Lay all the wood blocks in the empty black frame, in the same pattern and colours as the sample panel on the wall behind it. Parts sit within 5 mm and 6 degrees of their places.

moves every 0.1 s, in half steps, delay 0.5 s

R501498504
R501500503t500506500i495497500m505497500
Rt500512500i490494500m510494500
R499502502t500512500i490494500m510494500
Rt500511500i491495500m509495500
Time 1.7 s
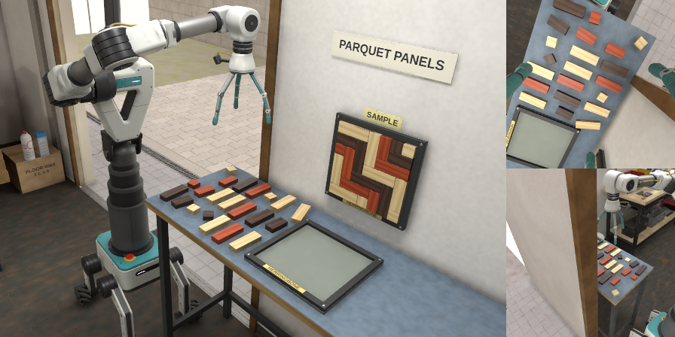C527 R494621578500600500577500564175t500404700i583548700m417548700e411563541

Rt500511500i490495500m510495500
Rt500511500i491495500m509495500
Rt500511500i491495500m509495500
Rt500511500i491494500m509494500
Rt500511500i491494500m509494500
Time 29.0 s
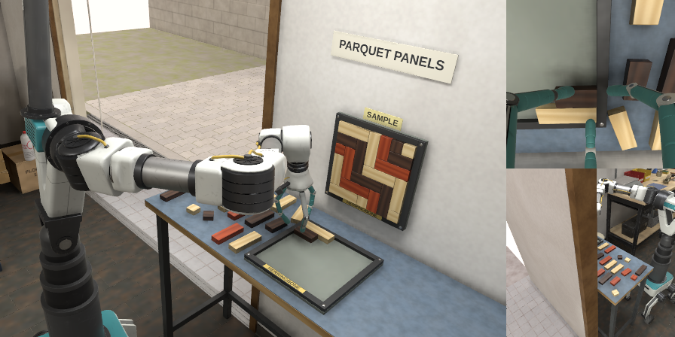C527 R538684530512599512478491597053t500467699i529516700m471517700e500599435

R365498608496516507500e511486619
R365498608496516507500e504486627
R363498608496514507500e496488631
R363498608498514506500e488496637
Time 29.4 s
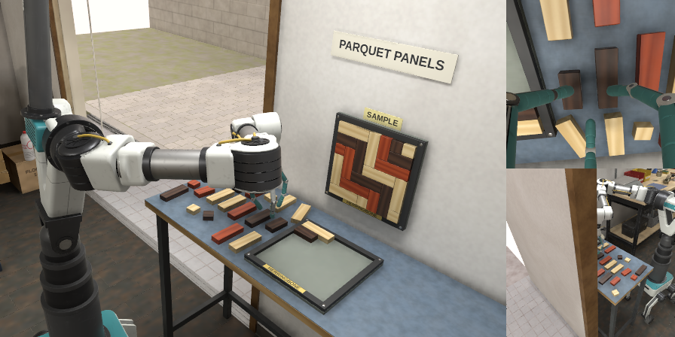C527 R516684548509599509488492599054t500466700i529516700m471517700e504595451

R365498608498516506500e479498638
R365498608496516505500e471500640
R368498607496516507500e460500640
R374502601496514507500
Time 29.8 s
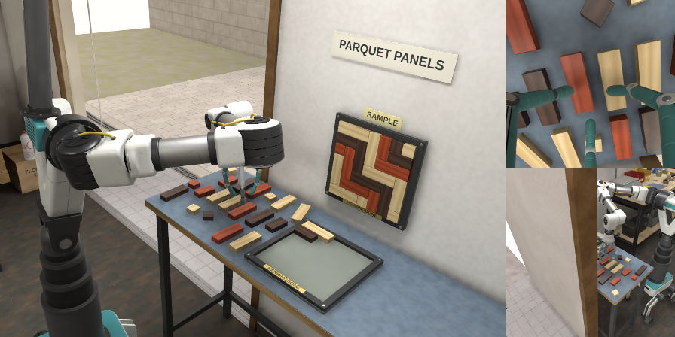C527 R493684566506600506497495600054t500466700i529516700m471517700e505593474

R388508588496514505500
R414514567498512506500
R441516546499510504500
R467512525
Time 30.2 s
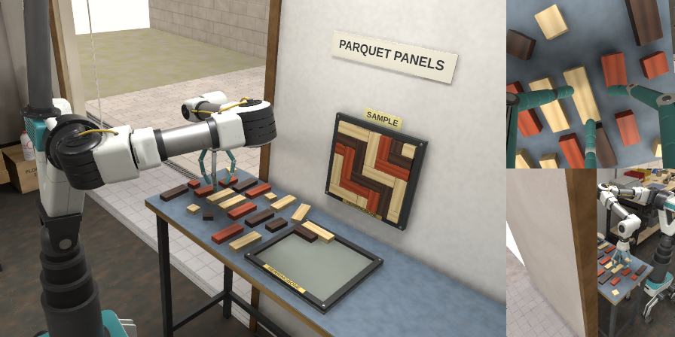C527 R471684584504600503506497600054t500466700i529516700m471517700e500592498

hold
hold
hold
hold
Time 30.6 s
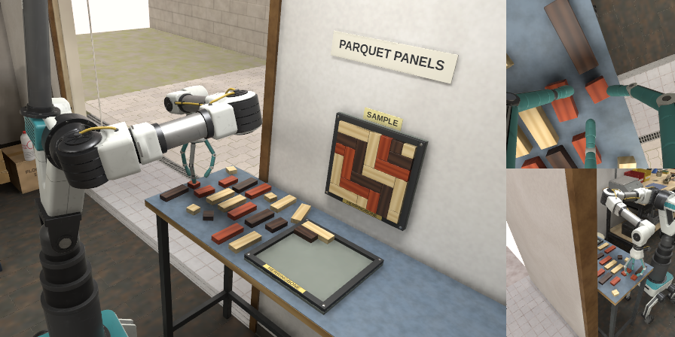C527 R455686596501600500514500599054t500466700i529516700m471517700e493594515

hold
R498514499t500502500i499499500m502499500
R498530499500498500500t500505499i494497499m506497499
R498534499t500502500i499500500m502499500
R498528499
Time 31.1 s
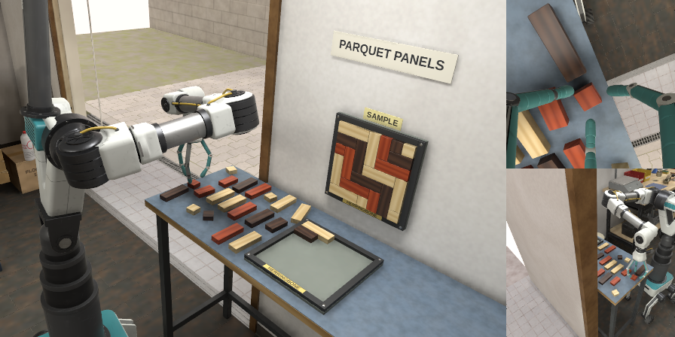C527 R453687598500600500515500599054t500466700i529516700m471517700e492595517

Re499504504
hold
R497500501
hold
